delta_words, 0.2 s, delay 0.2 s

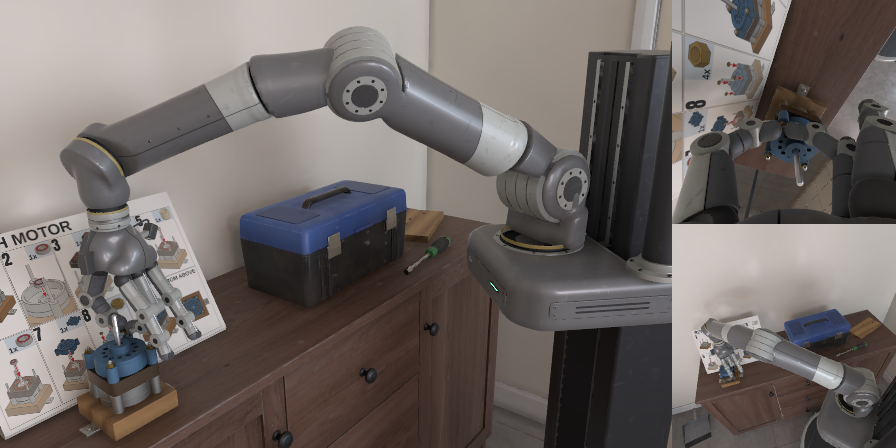R -349 438 827, 0 100 0, 93 0 -37, 3, tips 0 -15 158, 30 104 173, 0 11 160, -30 97 175. Base. Camera 555, -1 31 95, 100 3 0

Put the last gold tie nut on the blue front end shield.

R right 0 tipaway 0 open 8t500497500i500509493m500504500r500514492 B500500500
